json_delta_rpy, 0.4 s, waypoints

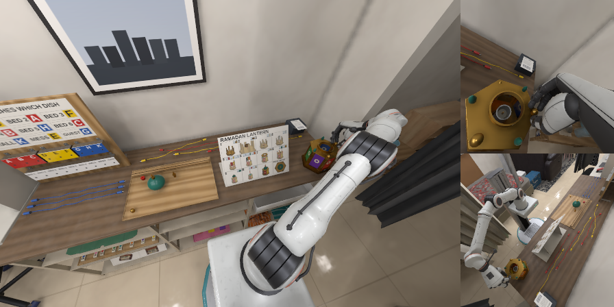R 498 -663 950, 1 1 -100, 97 -26 1, 15, tips 16 49 176, 40 81 177, 8 89 177, -14 59 88, -30 58 79. Base. Head -15 48. Camera 17 133 1597, 65 -17 -74, -26 -97 0

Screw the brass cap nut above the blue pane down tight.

{"arm": {"position": {"x": 0.0, "y": -0.2, "z": 0.0}, "grip": 0.00, "thumb": {"thumb_x": 3.2, "thumb_y": 19.5, "thumb_z": -3.6}, "index": {"index_x": -5.5, "index_y": -11.9, "index_z": -2.2}, "middle": {"middle_x": 4.2, "middle_y": -11.8, "middle_z": -3.6}, "ring": {"ring_x": -0.1, "ring_y": 0.0, "ring_z": -0.3}, "little": {"little_x": 0.1, "little_y": 0.1, "little_z": -0.4}}, "head": {"pan": -0.1, "tilt": 0.0}}
